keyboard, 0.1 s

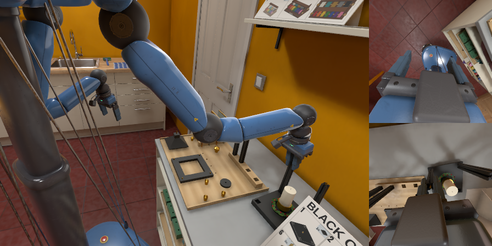R 449 491 611, 20 98 9, 41 0 -91, 18. L -363 514 979, 11 98 18, 85 0 -52, 94. Base. Camera 671, 3 48 88, 100 -6 0

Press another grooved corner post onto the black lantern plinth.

R> x18
